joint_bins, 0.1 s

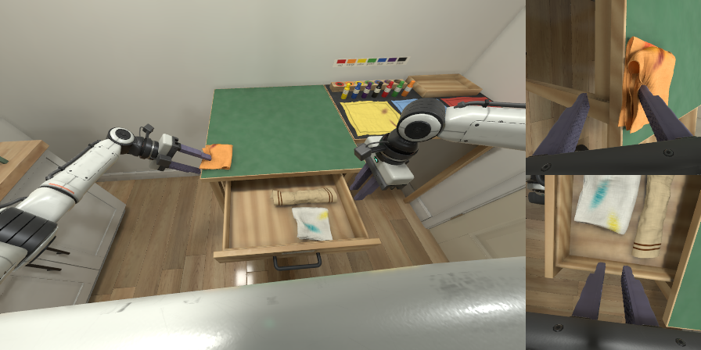R joints 101 69 -117 119 86 -74 -39, 380 -317 862, 0 0 -100, 100 -2 0, 24. L joints 50 33 -51 51 102 -68 8, 598 186 787, 16 -70 -69, 15 -68 72, 72. Torso joints 362. Base. Head -6 54. Camera 142 -7 1321, 58 -6 -81, -10 -100 0

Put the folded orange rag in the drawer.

128 128 128 128 128 128 128 48 128 128 129 126 128 127 126 143 128 128 128 128 128 128
